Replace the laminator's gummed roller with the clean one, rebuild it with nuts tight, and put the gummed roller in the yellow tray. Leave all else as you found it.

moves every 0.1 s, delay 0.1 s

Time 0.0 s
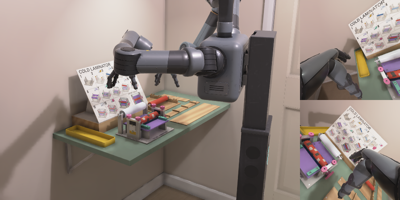C518 R521645765500600499406501534096t517487622i529606624m506607625r482607621e600528761 L467627693501600500594499466096t517513622i529394623m506393625r482393621e478576595

hold
R500497500 L500497500
R500490500e500491499 L500490500e500491500
R500482500e500482500 L500482500e500482500
R501476500e501477499 L500476499e500477500
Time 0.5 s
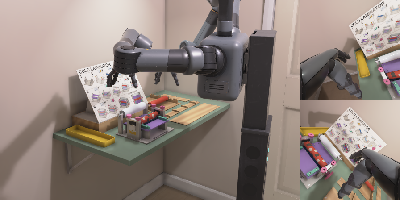C518 R521641765500600499406501534096t517487622i529606624m506607625r482607621e600524761 L467622693501600500594499466096t517513622i529394623m506393625r482393621e478572595

R501475499e502476497 L501475499e500477500
R500477499e501478498 L501477500e500478500
R500482500e499481502 L500482500e500481500
R500489500e497486506 L499489500e500485500
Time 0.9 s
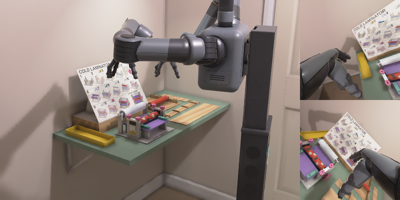C518 R521632765500600499406501534096t517487622i529606624m506607625r482607621e600516760 L468613693501600500594499466096t517513622i529394623m506393625r482393621e478565595

hold
hold
hold
hold
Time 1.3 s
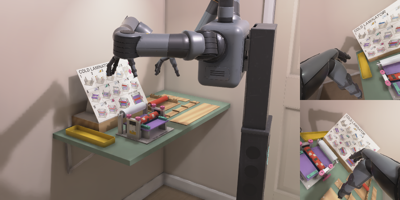C518 R521630765500600499406501534096t517487622i529606623m506607625r482607621e600513762 L467612693501600500594499466096t517513622i529394623m506393625r482393621e478561595

hold
B500500495
B500500482
R500500501 L501500501 B500500464
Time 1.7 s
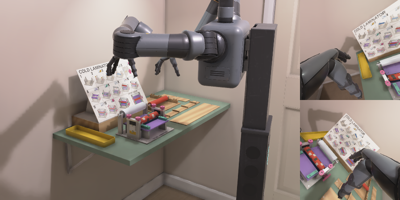C518 R523630766500600499407501536096t517487622i529606623m506607625r482607621e601513761 L468612695501600500593499464096t517513622i529394623m506393625r482393621e477561597

R502500502 B500500447
L502499503 B500500438
B500500436
B500500442
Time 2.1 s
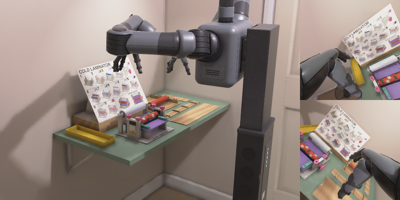C518 R543630776500600499414501551096t517487622i529606623m506607625r482607621e619513757 L476611716501600500586499449096t517513622i529394623m506393625r482393621e468561618

B500500454
B500500471
B502500489
R498500499 L498500498 B511500500
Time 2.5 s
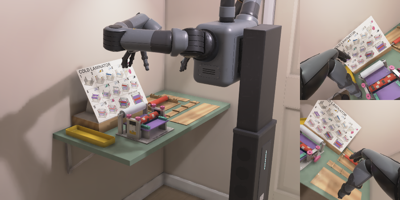C518 R555630780500600499420501560096t517487622i529606623m506607625r482607621e629513754 L483611726500600499580499440096t517513622i529394623m506393625r482393621e464561629

B525500503
B536500502
B536500500
B527500500
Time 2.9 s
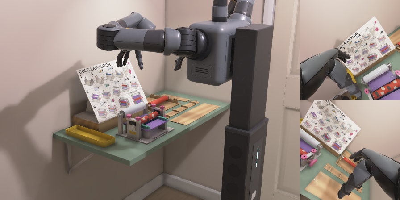C518 R543630788500600499419501559096t517487622i529606623m506607625r482607621e618513762 L471612733501600500581499441096t517513622i529394623m506393625r482393621e454561637

hold
hold
L511495491
hold
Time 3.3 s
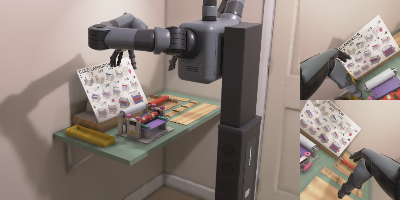C518 R541630789500600499420501559096t517487622i529606623m506607625r482607621e615513763 L469611735501600499581499441096t517513622i529394623m506393625r482393621e451561638

hold
R494503505
hold
hold
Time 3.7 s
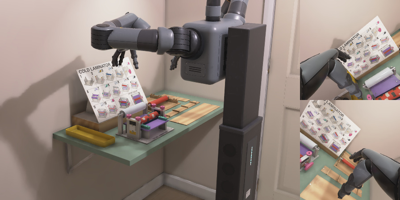C518 R540630790500600499420501559096t517487622i529606623m506607625r482607621e615513763 L468612735501600499581499441096t517513622i529394623m506393625r482393621e451561638

hold
hold
hold
L498503501500499499500
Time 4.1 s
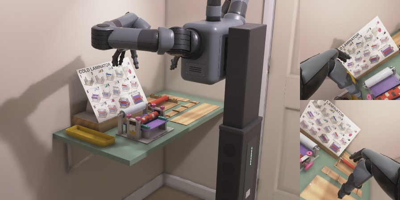C518 R542629789500600499420500559096t517487622i529606623m506607625r482607621e615513763 L470611734500600500581500441096t517513622i529394623m506393625r482393621e451561638

L500506501500497496500
L504507498501494493500e500500499
L507509495502490491500e500497498
L508512494502487489500e500497498
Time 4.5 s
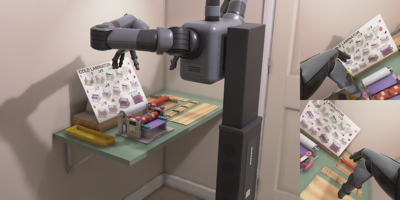C518 R541630789500600499420501559096t517487622i529606623m506607625r482607621e615513763 L471614734510600502585493448096t517513622i529394623m506393625r482393621e451561638

L509516494502484486500e500497497
L508518494502480483500e500499497
L508519493501475481500e500501498
L509520491500471480500e500497498
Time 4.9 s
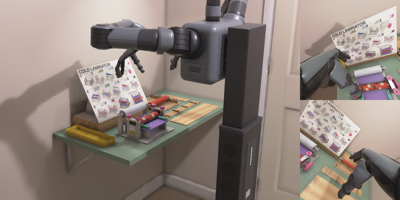C518 R541630789500600499420501559096t517487622i529606623m506607625r482607621e615513763 L476622731532594511593472475096t517513622i529394623m506393625r482393621e451561637

L510520489500468479500e500498495
L508520488499464479500e500497494
L506520487497460479500e500498495
L504520487495456479500e500498495
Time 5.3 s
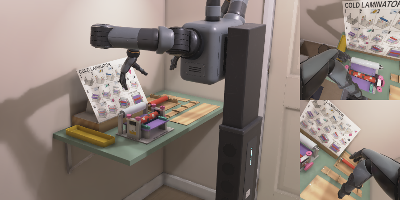C518 R541630789500600499420501559096t517487622i529606623m506607625r482607621e615513763 L480629728547583529583447517096t517513622i529394623m506393625r482393621e451560636

L502520486493453479500e501498497
L500519485491451481500e500498494
L499518483488449482500e500498495
L497519482486448483500e500497494
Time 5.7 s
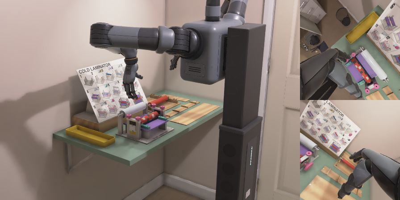C518 R541630789500600499420501559096t517487622i529606623m506607625r482607621e615513763 L480637722541574553531434568096t517513622i529394623m506393625r482393621e452559633

L496518481485448485500e501498495
L495516481484449486500e501498495
L495515481482450487500e500498493
L495514480481451488500e501498496
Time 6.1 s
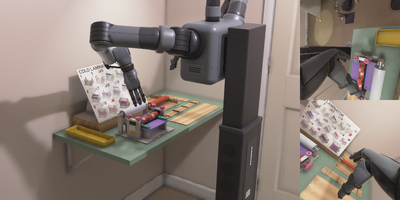C518 R541630789500600499420501559096t517487622i529606623m506607625r482607621e615513763 L478645715514581557457454577096t517513622i529394623m506393625r482393621e452558631

L495513481481453489500e501498496
L495510483482457490500e501499495
L496509484482460491500e500499495
L496508486483463492500e501499497
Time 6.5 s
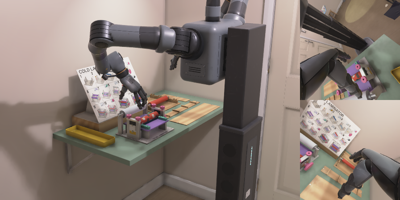C518 R541630789500600499420501559096t517487622i529606623m506607625r482607621e615513763 L475651705495595530406485532096t517513622i529394623m506393625r482393621e452557628

L496507488485468492500e501499497
L497505490487473493500e501499496
L498503492488477495500
L498504494491481496500
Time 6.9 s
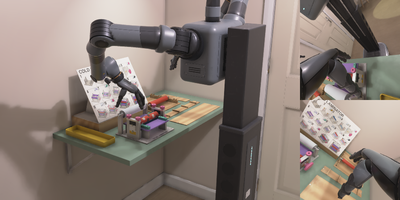C518 R541630789500600499420501559096t517487622i529606623m506607625r482607621e615513762 L473654700497600507400498491096t517513622i529394623m506393625r482393621e453556627

L498502496494487497500
L499501497496492498500
hold
hold
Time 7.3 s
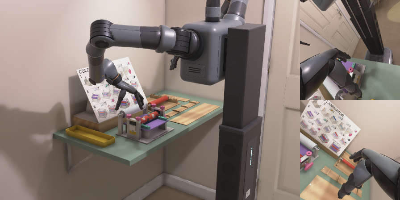C518 R541630789500600499420501559096t517487622i529606623m506607625r482607621e615513762 L473655698500600500403500477096t517513622i529394623m506393625r482393621e453557626

L500500500
hold
R499499502500498500500
R498498503500496501500
R497498505499494502500
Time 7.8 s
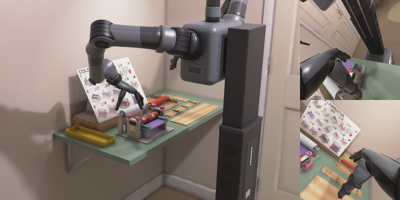C518 R541630790500600499418501558096t517487622i529606623m506607625r482607621e616513763 L473655698500600500403500477096t517513622i529394623m506393625r482393621e453557626

R497499506499491502500
R496500506499488502500
R494501505498485502500
R491504502498481503500
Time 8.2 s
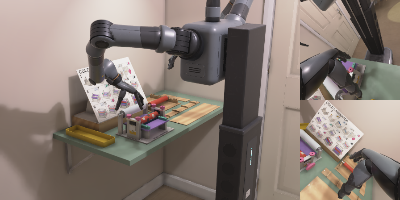C518 R538629792497600496409498542096t517487622i529606623m506607625r482607621e625522768 L473655698500600500403500477096t517513622i529394623m506393625r482393621e453557626

R489508498499477504500e519536522
R486512494499473504500e512538524
R483515488499469504500e504543526
R480519481500465505500
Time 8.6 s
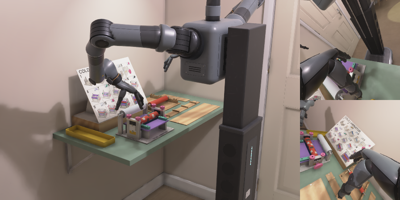C518 R532634789493599492400493502096t517487622i529606623m506607625r482607621e631539778 L473655698500600500403500477096t517513622i529394623m506393625r482393621e453556626

R478521475502461505500
R477522470502458505500e477542528
R477522466503455506500e467537527
R478521463504452506500e455529526
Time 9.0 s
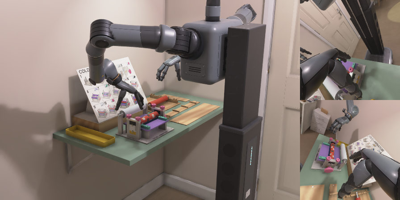C518 R522643776489599490419485443096t517487622i529606623m506607625r482607621e621558790 L473655698500600500403500477096t517513622i529394623m506393625r482393621e453556626

R482521464505451505500e450523522
R486519468506452505500e446516517 Le500502500
R490517473506452504500e444508512
R494513481507454502500e444501507
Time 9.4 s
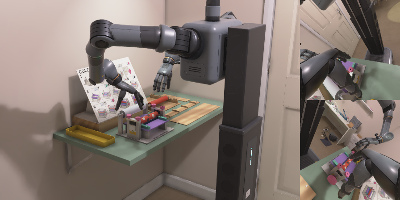C518 R517651763489599489472486405096t517487622i529606623m506607625r482607621e604565796 L473655698500600500403500477096t517513622i529394623m506393625r482393621e453557626

R497510488507457501500e447496502
R498507495506461499500e452492499
R498504501506465498500e454491495
R499501505506470497500e460488493
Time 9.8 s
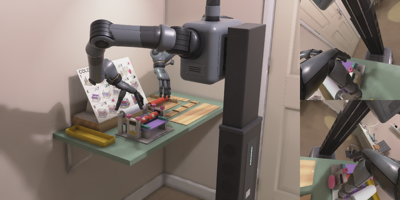C518 R516656759493599493534495406096t517487622i529606623m506607625r482607621e581564798 L473655698500600500403500477096t517513622i529394623m506393625r482393621e453557626

R499498507506475497500e467486492
R499497507505481497500e476489493
R499498506503486497500e482494494
R499498505502492498500e489495496
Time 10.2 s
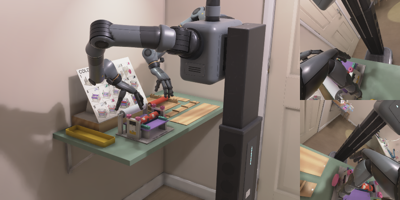C518 R515655762499600499565500424096t517487622i529606623m506607625r482607621e567559794 L473655698500600500403500477096t517513622i529394623m506393625r482393621e453557626

hold
hold
R501500500500500500500
hold
hold
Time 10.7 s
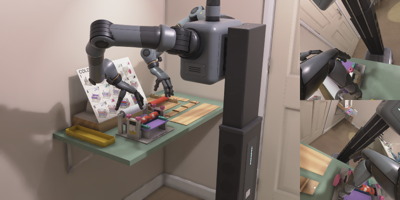C518 R515655763500600500568500427096t517487622i529606623m506607625r482607621e564557793 L473655698500600500403500477096t517513622i529394623m506393625r482393621e453557626

hold
Lr501513502
Lr504545493
Lr505560469
Lr503547451
Lr501521456
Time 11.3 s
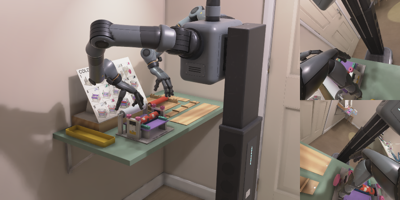C518 R515655763500600500568500427096t517487622i529606623m506607625r482607621e564557793 L473655698500600500403500477096t517513622i529394623m506393625r486439612e453557626

hold
hold
Lr500500497
hold
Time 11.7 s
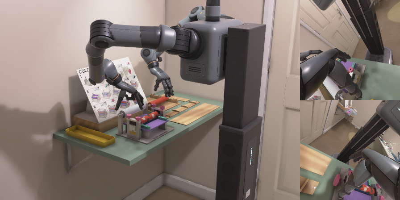C518 R515655763500600500568500427096t517487622i529606623m506607625r482607621e564557793 L473655698500600500403500477096t517513622i529394623m506393625r487460568e453557626

Rr501487502
Rr503461495
Rr505440469
Rr503450451
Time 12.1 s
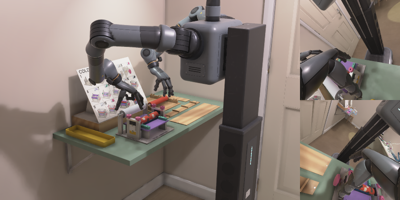C518 R515655763500600500568500427096t517487622i529606623m506607625r485577620e564557793 L473655698500600500403500477096t517513622i529394623m506393625r487460567e453557626

Rr501477456
Rr500495476
Rr500500492
Rt500501500i500499500m500499500r500500496 Lt500499500i500501500m500501500
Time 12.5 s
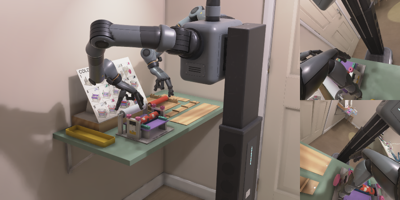C518 R515655763500600500568500427096t517487622i529606623m506607625r487540569e564557793 L473655698500600500403500477096t517513622i529394623m506393625r487460567e453557626

R501498498500503500500t500506502i499494501m500493500r500500498 L502499499499504500500t500494502i499506501m500507500
R503496495499508500500t500512502i499489501m500488500 L504498498499511500500t500488502i499511501m500512500
R503497494499517500500t500514501i499486501m500488500 L505498500500524500500t500486501i499514501m500512500
R501499494499527500500t500511500i499488500m500488500 L505499503500538499500t500489500i499512500m500512500
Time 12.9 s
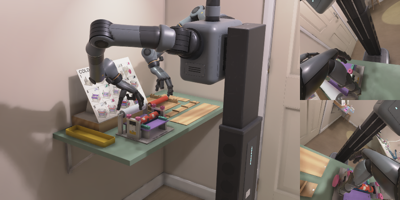C518 R516654761500600499558499419080t517499624i528594625m506596625r487540567e568557794 L474654698500600500400500496080t517501624i528406625m506404625r487460567e452557630

R500501495499533500500t500509499i499489500m500488500 L505500505500546499500t500491499i499511500m500512500e499501544
R499502495500535500500t500511500i499489500m500488500 L505502506500549500500t500489500i499511500m500512500e502499547
R499503494500536500500t500513500i499488500m500488500 L505503506500551501500t500487500i499512500m500512500e506497548
R499503493500536500500t500512500i499488500m500488500 L505503505500551501500t500488500i499512500m500512500e508498543
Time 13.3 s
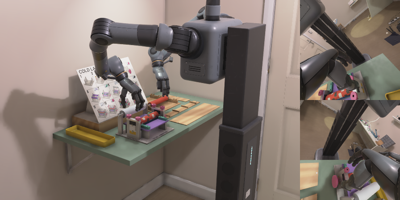C518 R516654759501600499510499401052t517512624i526579625m506581625r487540567e578557797 L476655700501600501422500563052t517488624i526421625m506419625r487460567e453557649

R500504492500536500500t500510500i500495500m500495500 L505503505499551500500t500490500i500505500m500505500e510497539
R499504492500536501500t500502500i500496500m500495500 L505503505499551500500t500498500i500504500m500505500e512495537
R499504493500536501500t500502500 L505504505500551500500t500498500e513492533
R499504493500536501500t500505499i500496499m500496499 L505505505500552501500i500502500m500501500
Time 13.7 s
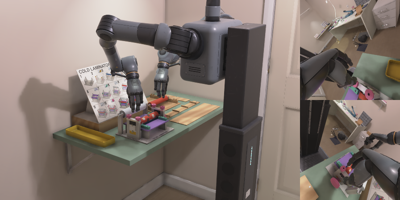C518 R515656756501600499457500410037t517519624i526572625m506573625r487540567e589556797 L478656702502600500487500599037t517481624i526428625m506427625r487460567e457555664

R500505493500536501500t499500500i500499500m500499500 L505505505500551501500t501487497i499507498m500506498r500500498
R500505493500536501500t500504499i500498499m500498499 L505505505500551500500t500498500i500500499m500501500r500499500
R498505492500536501500t500500501i500501500m500500501 L505505505500551500500i500498500r500500501
R498505491500536500500 L505505504500550500500r500500501
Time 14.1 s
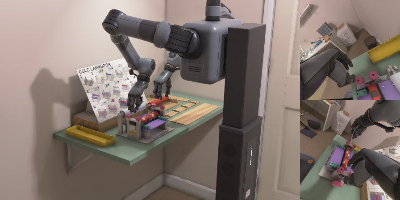C518 R515658754501600499420500439031t517523623i526570624m506571624r487540567e593553797 L480659704502600500552499585028t517475623i526431624m506430624r487460566e461551672

R498506492500535500500t500499500m500501500e473482496 L504506504500550500500
R498506494500536501500e480496499 L504506505501550500500e513483511
R500508495501535500500e487511502 L505506505501549500500
R501509494501534500500e492524505 L506507505500547501500
